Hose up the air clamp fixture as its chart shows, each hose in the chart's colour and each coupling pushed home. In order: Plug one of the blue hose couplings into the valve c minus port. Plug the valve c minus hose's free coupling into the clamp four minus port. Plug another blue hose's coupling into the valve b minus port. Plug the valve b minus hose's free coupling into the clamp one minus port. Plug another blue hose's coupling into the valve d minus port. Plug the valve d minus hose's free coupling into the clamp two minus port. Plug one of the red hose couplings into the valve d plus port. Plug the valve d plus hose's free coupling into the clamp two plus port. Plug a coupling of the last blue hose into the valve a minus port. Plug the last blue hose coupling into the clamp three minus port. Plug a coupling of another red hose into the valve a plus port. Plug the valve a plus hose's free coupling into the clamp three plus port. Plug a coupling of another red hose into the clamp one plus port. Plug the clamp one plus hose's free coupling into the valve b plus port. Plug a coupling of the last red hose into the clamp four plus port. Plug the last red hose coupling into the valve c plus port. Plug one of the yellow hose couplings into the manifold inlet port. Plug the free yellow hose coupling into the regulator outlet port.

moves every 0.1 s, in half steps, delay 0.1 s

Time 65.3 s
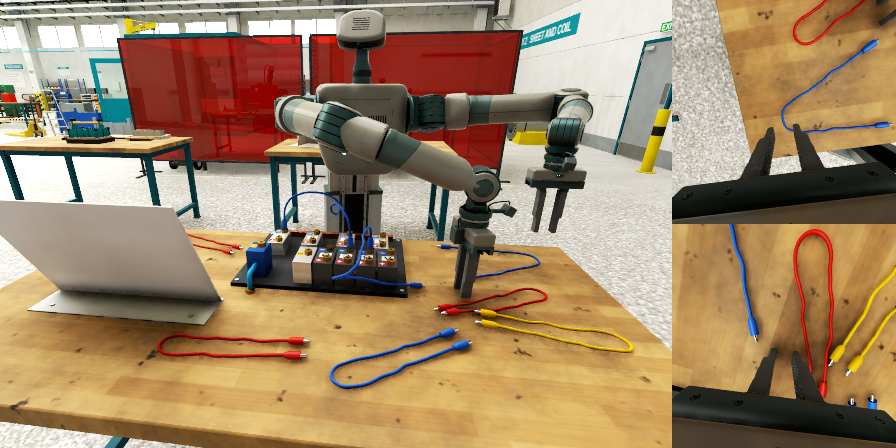C521 R577616438500600500507500400029e501520462 L645593482500600500401500511034e685512556

R497496503505500448500
R500492503505500445500
R500492503506500443500
R501492504506500443500
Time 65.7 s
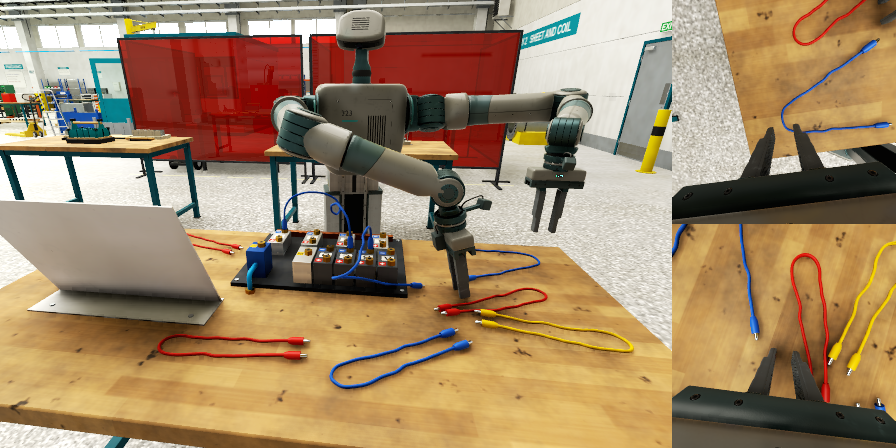C521 R577615438529596502507499400029e481523456 L645593482500600500401500511034e685512556

R499492501505500442500
R497492503505500442500
R497492503505500442500
R497492503505500448500
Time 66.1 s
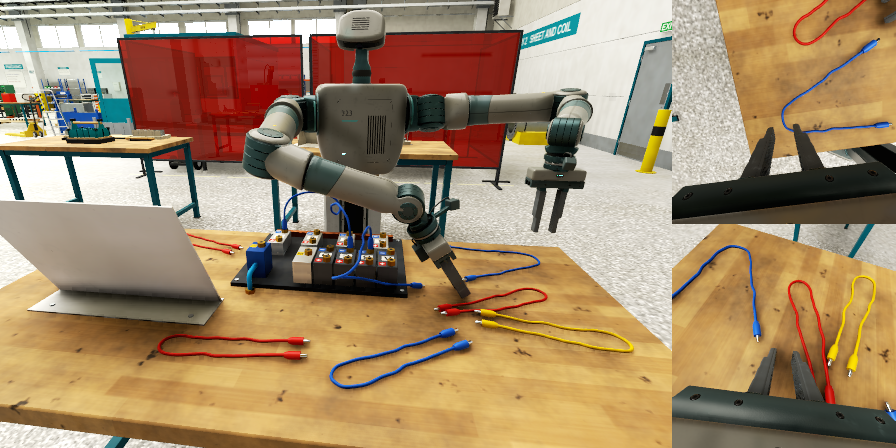C521 R578614438559581504507500400029e460534455 L645593482500600500401500511034e685513556

R497494500503500455500
R499496501503500469500
R499498501
hold
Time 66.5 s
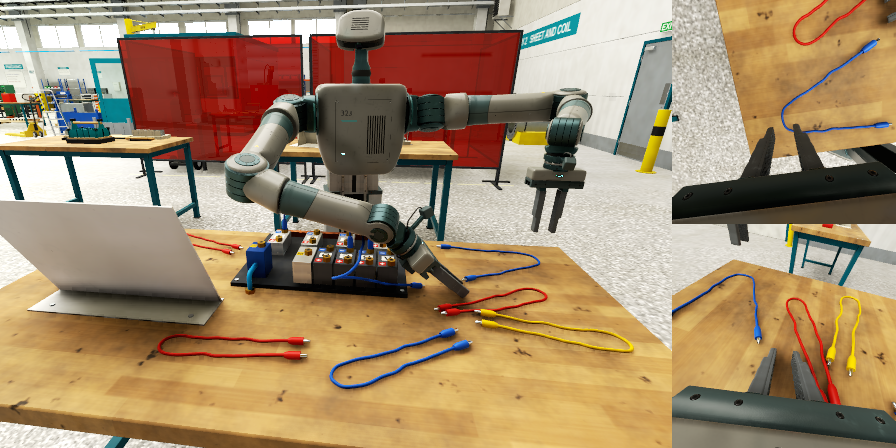C521 R577614438576564506507500400029e447549459 L645593482500600500401500511034e685513556

hold
hold
hold
hold
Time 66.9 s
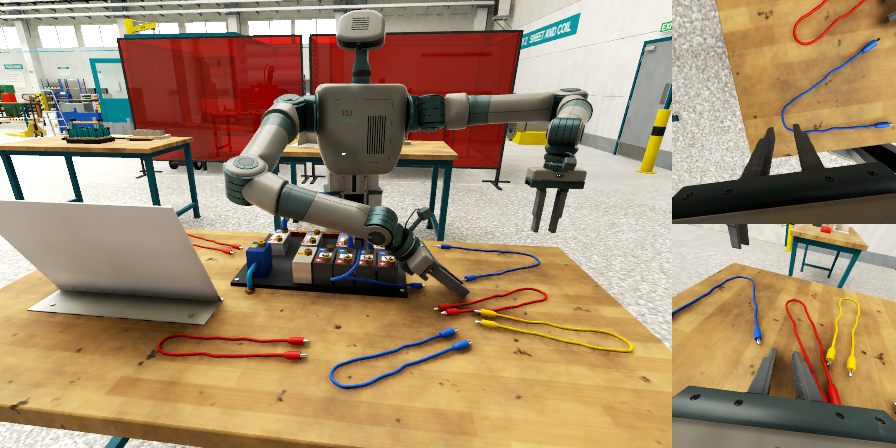C521 R577614438577563506507500400029e446551460 L645593482500600500401500511034e685513556

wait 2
R497484503499500501500
R496470501499500504500
R486450500498502513500
R472438500498502527500e513398476
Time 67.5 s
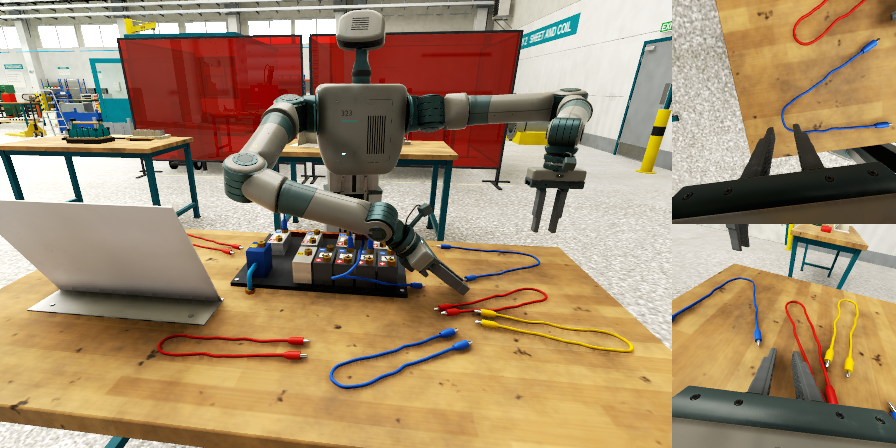C521 R577611438576564505507500400029e446549459 L645593482500600500401500511034e685513556

R446428497498502544500e521360473
R418428494497504559500
R397434489497506568500
R388442489497506568500
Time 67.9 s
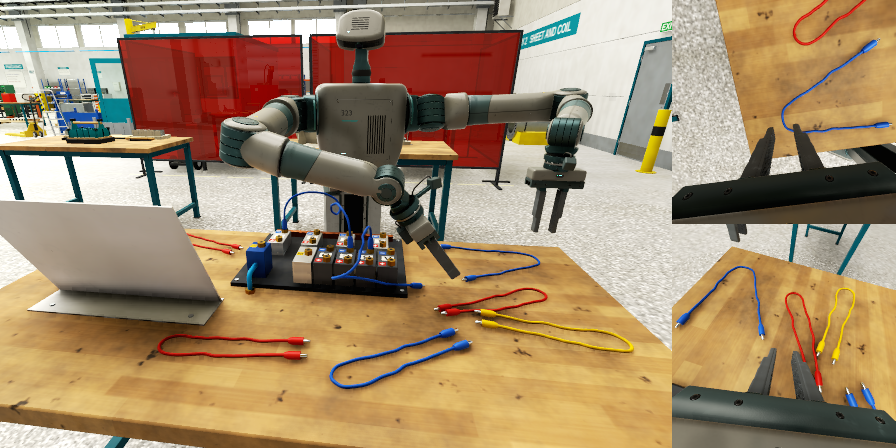C521 R568599437557582503505500400029e448528456 L645593482500600500401500511034e685512556

R404458491498506558500
R429472494498504544500
R459486498498502527500
R480492500
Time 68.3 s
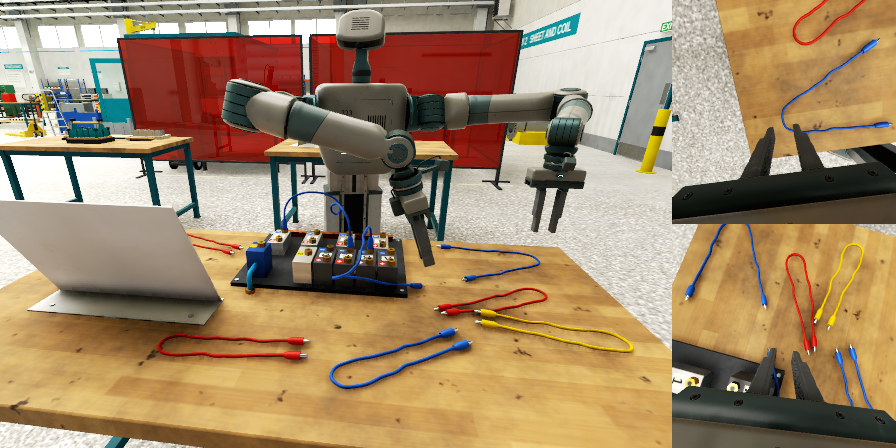C521 R553593435529596500502500400029e452508455 L645593482500600500401500511034e685512556

hold
hold
hold
R490498524503494497506
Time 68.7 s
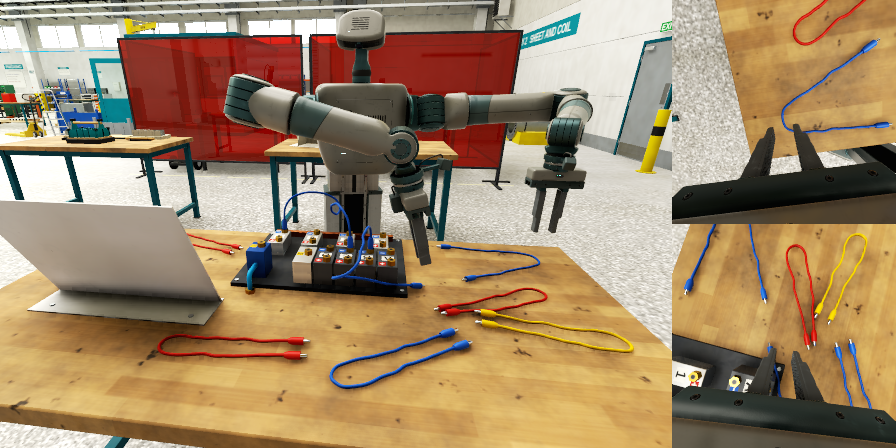C521 R552592435526597500502500400029e454506456 L645593482500600500401500511034e685512556

R481496547506488494500
R467496580510480490500
R458494606513472485500e431520507
R454494621516468482500e415526511
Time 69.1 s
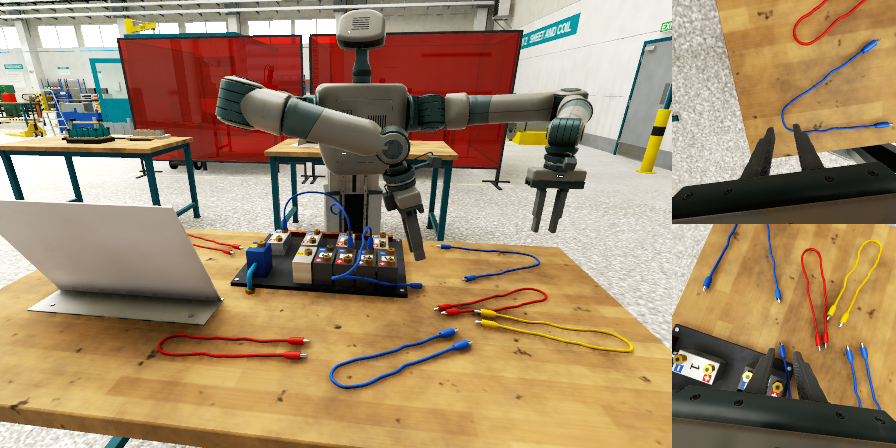C521 R549592444529595506510503401035e449507456 L645593482500600500401500511034e685512556

R454496621517466480500e416540512
R462504602517468480500e432550511
R473512575516470482500e445554509
R487518544511478486500
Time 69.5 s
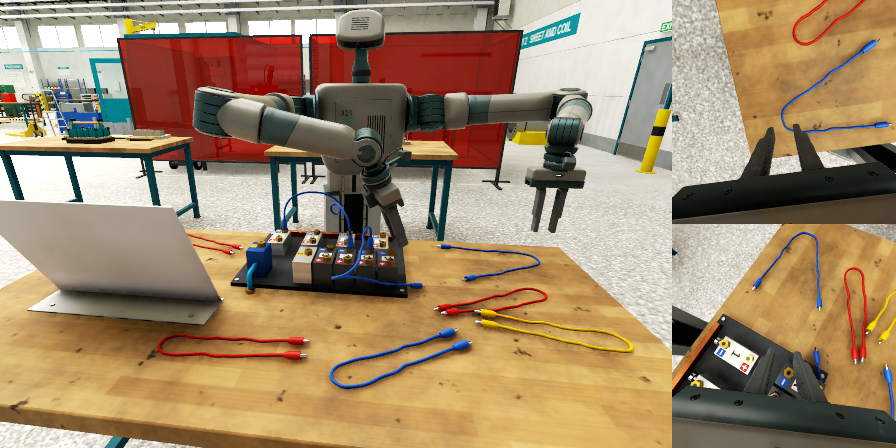C521 R542592463537591520529509405035e435512458 L645593482500600500401500511034e685512556

R496524521507486490500
R500522506
R500518500
hold
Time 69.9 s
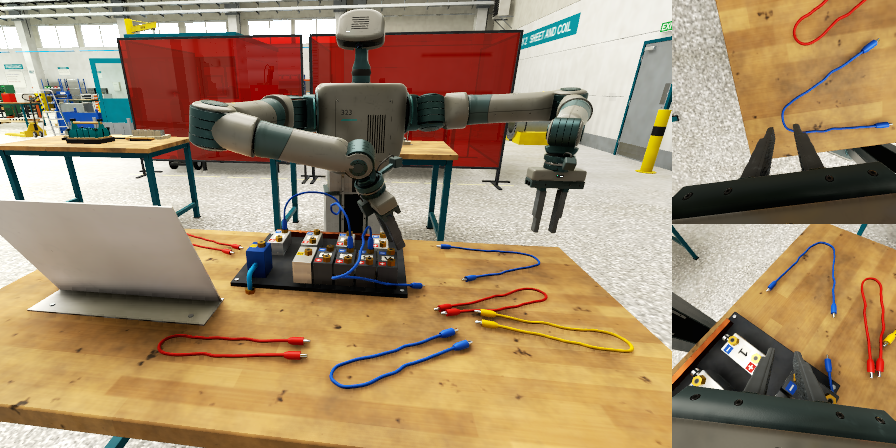C521 R541596467540587527537511408035e431519459 L645593482500600500401500511034e685512556

hold
hold
hold
R507500482504500499500
R516500462507502499500
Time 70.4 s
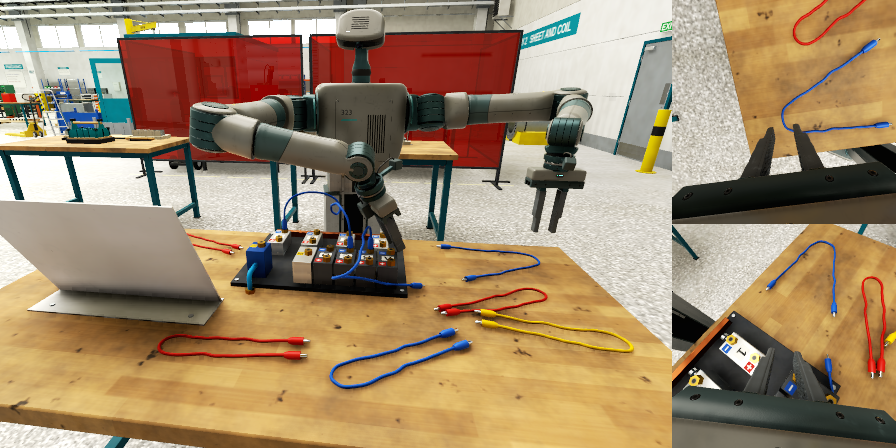C521 R541597466541587527537511408035e431520459 L645593482500600500401500511034e685512556

R527502437513504499500
R536502420517504497500
R540502410520504497500
R540504407520504497500
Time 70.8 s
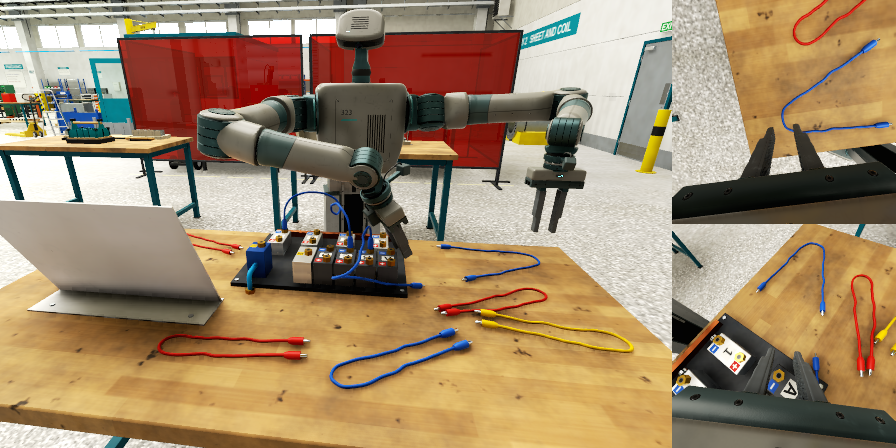C521 R545597457542585532536517408035e436524457 L645593482500600500401500511034e685512556

R535506418517506497500
R527510437511506497500
R516516462506504497500
R506522486
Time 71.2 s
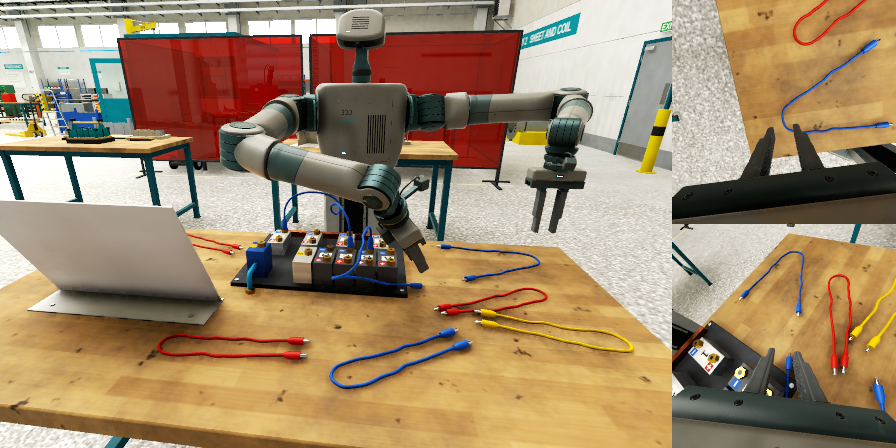C521 R552599442544580541534527410035e448531456 L645593482500600500401500511034e685512556

R499524499500500500500
R497520506
hold
R497504503
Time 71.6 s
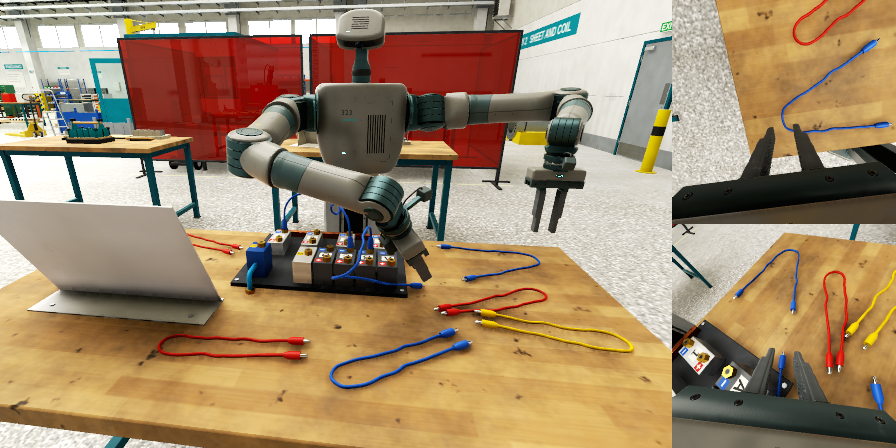C521 R552603440544579542534528410035e451534456 L645593482500600500401500511034e685512556

hold
hold
hold
R497510506499502501500
R496524510
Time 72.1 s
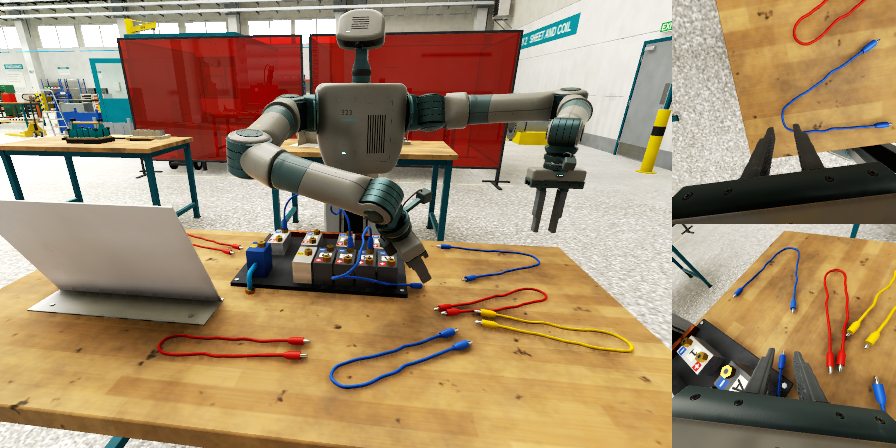C521 R552603440544580541534528410035e451534456 L645593482500600500401500511034e685512556

R496538513500502503500
R494542514500502503500
R496538513e503516503
R494528511e501510501
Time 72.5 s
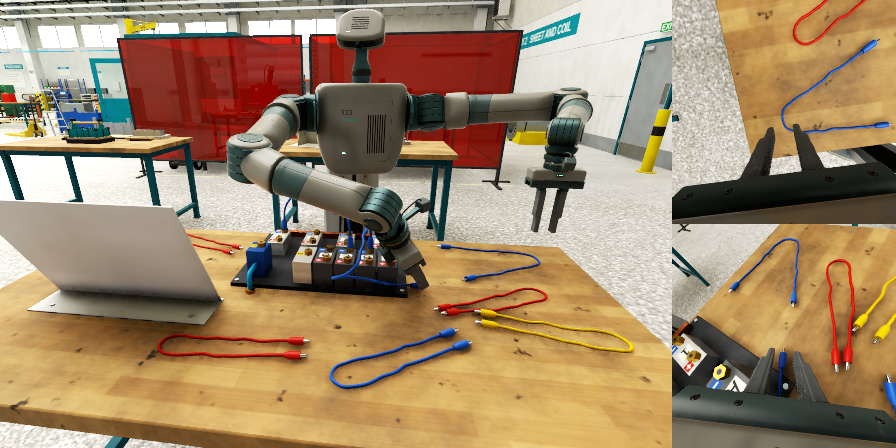C521 R552610442543580541532529410035e450537456 L645593482500600500401500511034e685512556

R494516506
hold
R499500501
R499500501500500500466
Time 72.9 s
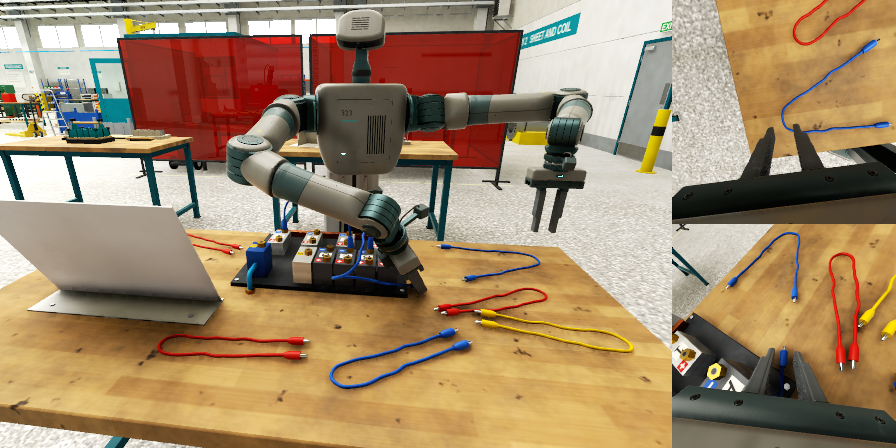C521 R552613443543581540532528410035e450538457 L645593482500600500401500511034e685512556

hold
hold
hold
hold
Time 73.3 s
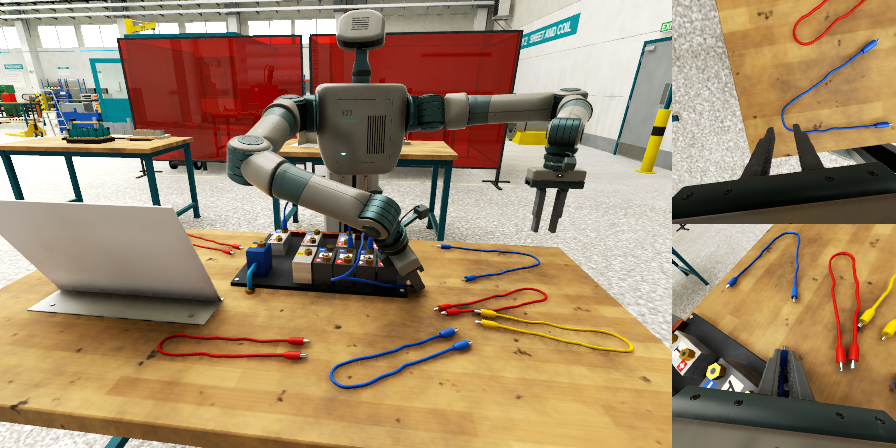C521 R552613443543581541532528410014e450538457 L645593482500600500401500511034e685512556

hold
R497484503499500501500
R499466504
R497440506500502508500
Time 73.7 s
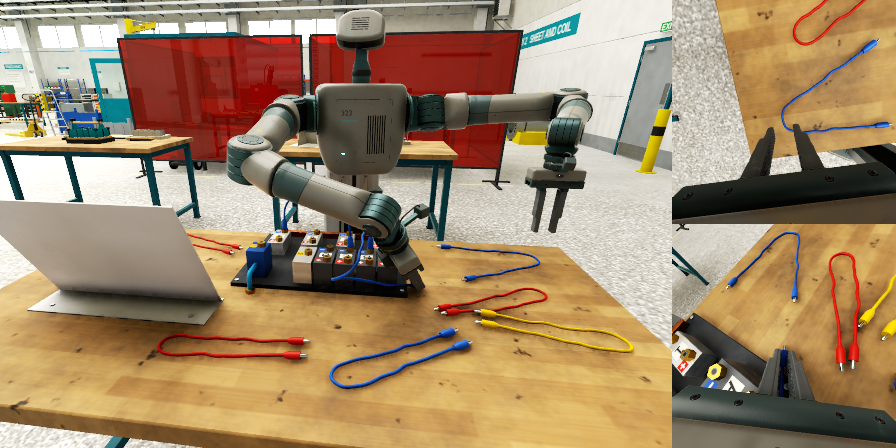C521 R552612443543581540532528409014e450538456 L645593482500600500401500511034e685512556

R496418513503504517500
R493394524504508530500
R488378534505510540500
R486366542504512547500
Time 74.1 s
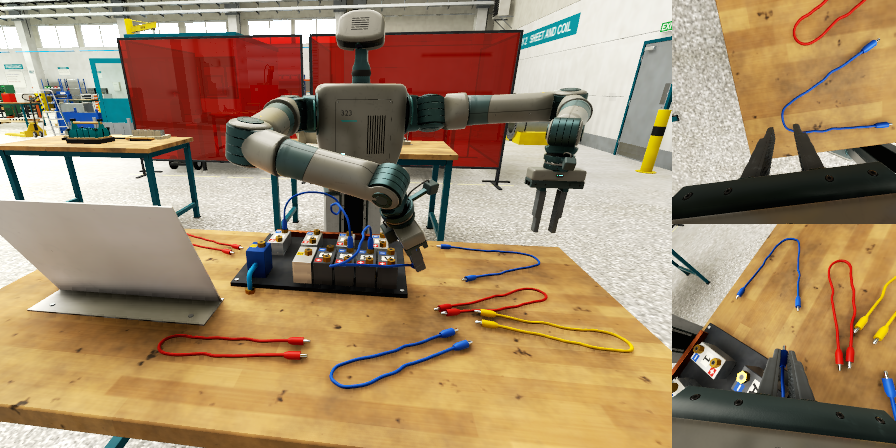C521 R551598445535585540525533409014e451527455 L645593482500600500401500511034e685512556

R483358548504512550500e559364506
R481354552502514551500e565362515
R483354554500514551500e571366523
R480362559497514551500e569376530
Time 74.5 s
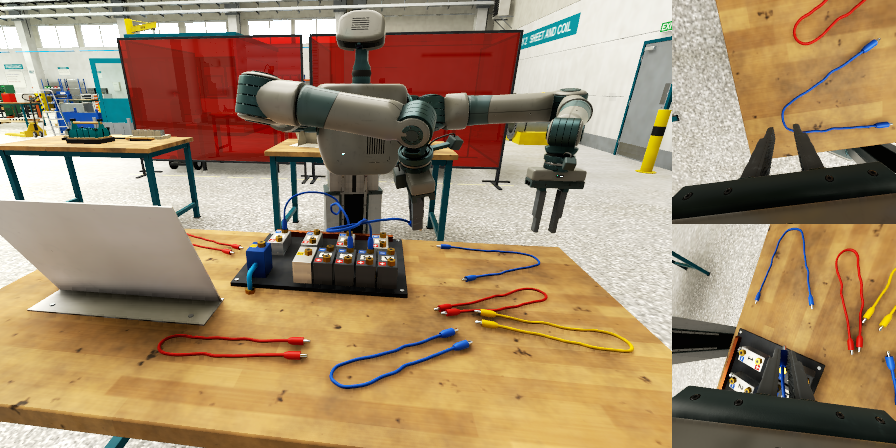C521 R549574453513591540507539408014e459504456 L645593482500600500401500511034e685513556

R478374566497514551500e569386536
R472406583495514549500
R468444599493516549500
R465498607490516549500
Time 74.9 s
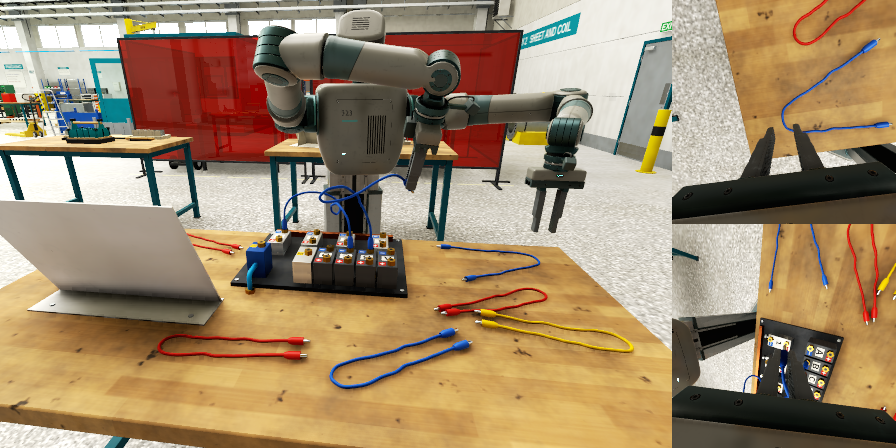C521 R545554465489592537488536407014e470483461 L645593482500600500401500511034e685512556

R465542607487514549500
R468584599487514549500e585500518
R471608587485514548500e599520515
R474622576483514545500e607538515
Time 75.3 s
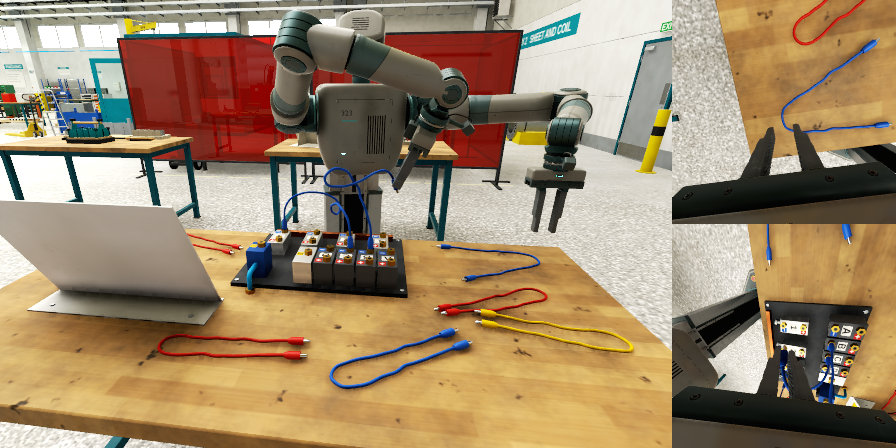C521 R540562482465588532471522407014e480477465 L645593482500600500401500511034e685512556

R477622565483512542500e609550516
R481610549483508534500e595564511
R486594534487506527500e566580499
R491572520490504515500e540574492
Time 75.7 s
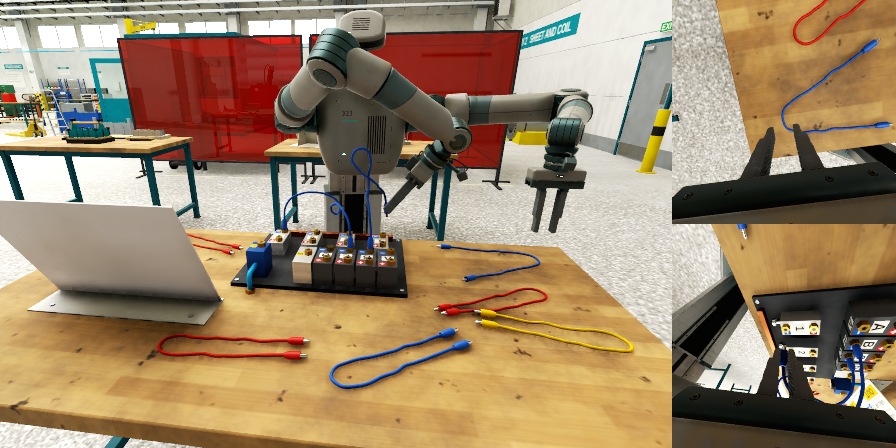C521 R537583493446579527461505408014e498484468 L645593482500600500401500511034e685513556

R493552510494502508500
R496528504
hold
hold
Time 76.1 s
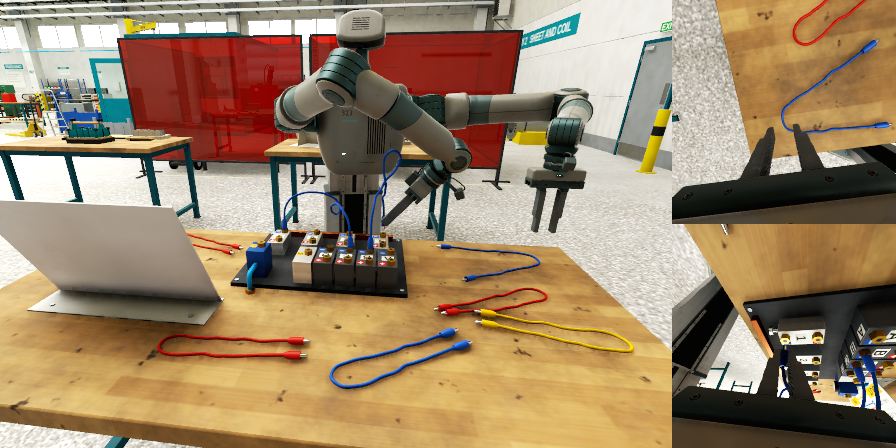C521 R536591494441577526460500408014e504494467 L645593482500600500401500511034e685512556

hold
hold
R499498501
hold
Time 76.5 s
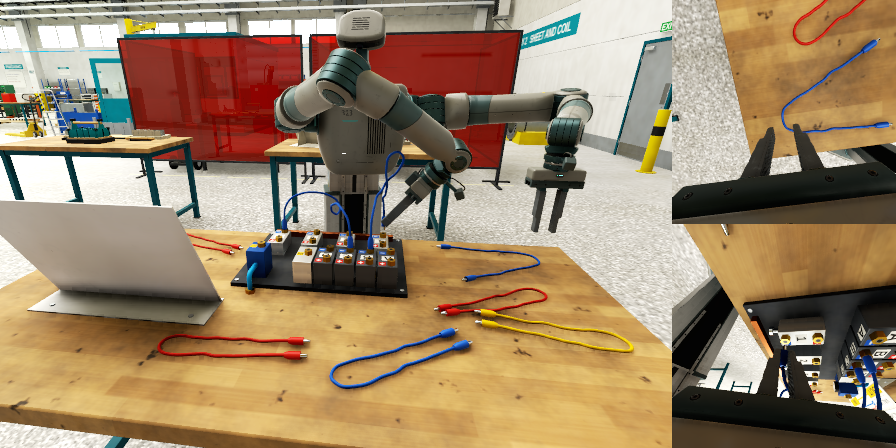C521 R536592494442577526460500408014e504494467 L645593482500600500401500511034e685512556

hold
hold
hold
hold
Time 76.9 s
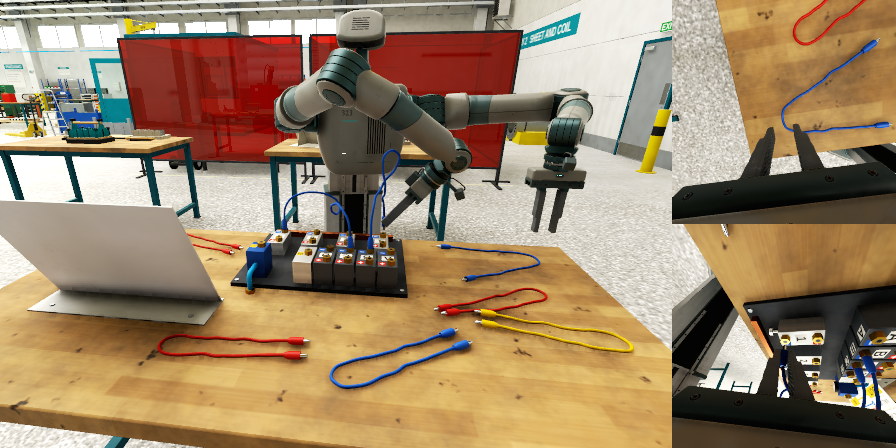C521 R536591494442577526460500408014e504494467 L645593482500600500401500511034e685512556

hold
hold
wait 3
R497504503e500514497
R497508503e499526493
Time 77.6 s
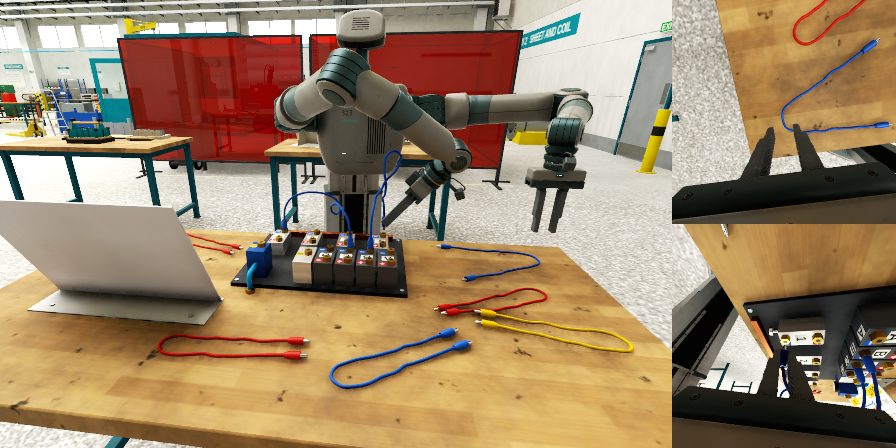C521 R536591494442577526460500408014e504494467 L645593482500600500401500511034e685512556

R496514501500502503500e496536490
R497516500e499540490
R497516500
R497514503
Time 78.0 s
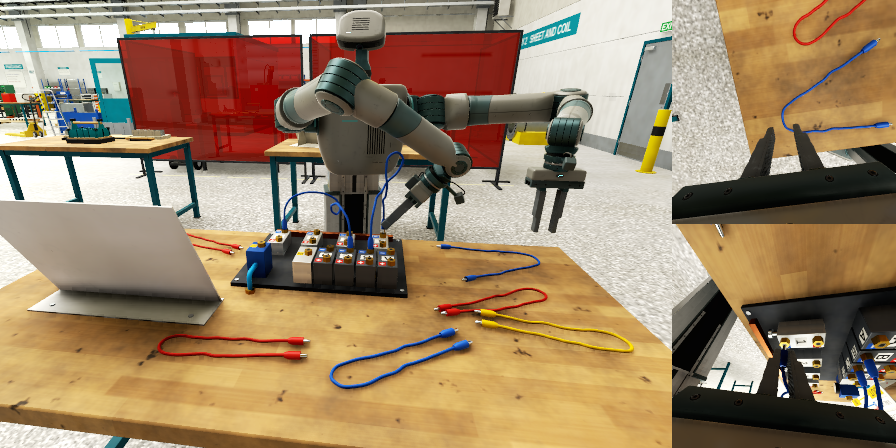C521 R536594494441576526459500409014e503499465 L645593482500600500401500511034e685513556

R497508503
R499506501
hold
hold
